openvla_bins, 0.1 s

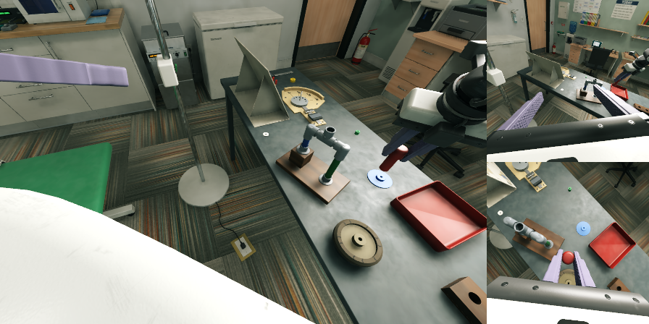R 357 -22 427, 18 36 91, 87 37 -32, 26. L -226 -137 295, 67 -24 71, 74 28 -61, 128. Base. Camera 570, 0 -64 -77

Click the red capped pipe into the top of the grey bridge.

115 110 135 127 122 121 0 128 128 128 128 128 128 255 128 128 128
